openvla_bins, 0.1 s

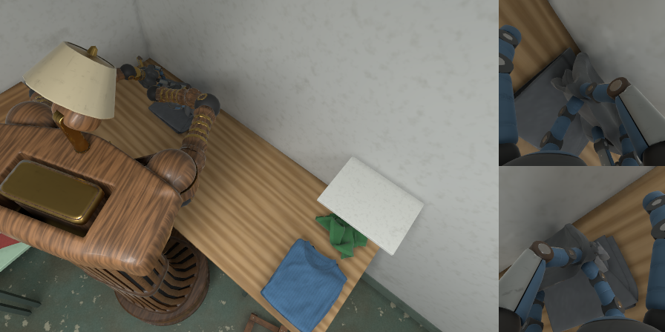R -353 -386 1950, 41 -9 91, -34 91 25, 2, tips 0 -12 175, 115 0 177, 1 10 172, -116 0 177. L -510 -510 2007, 41 -9 91, 34 -91 -25, 0, tips 0 9 175, 115 0 177, -2 -11 172, -116 0 177. Base. Camera 2520, 6 -49 -87

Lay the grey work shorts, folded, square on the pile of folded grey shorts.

124 133 128 128 128 128 0 128 128 128 128 128 128 128 128 128 128 128 128 125 133 128 130 129 128 0 128 128 128 128 128 128 128 128 128 128 128 128 128 128 128
